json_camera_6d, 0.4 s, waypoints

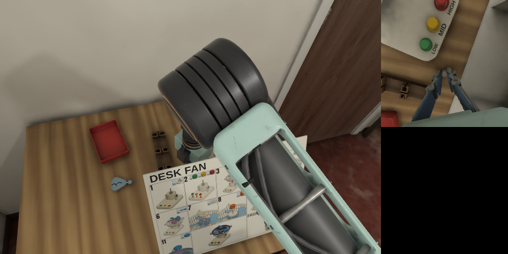R 1 142 863, -4 59 81, 72 58 -38, 16. Base. Camera 807, 4 -58 -81
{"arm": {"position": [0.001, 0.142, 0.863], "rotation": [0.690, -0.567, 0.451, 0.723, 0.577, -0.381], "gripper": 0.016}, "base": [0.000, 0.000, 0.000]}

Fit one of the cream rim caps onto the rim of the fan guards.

{"arm": {"position": [0.001, 0.138, 0.858], "rotation": [0.690, -0.567, 0.450, 0.723, 0.578, -0.380], "gripper": 0.000}, "base": [0.000, 0.000, 0.000]}
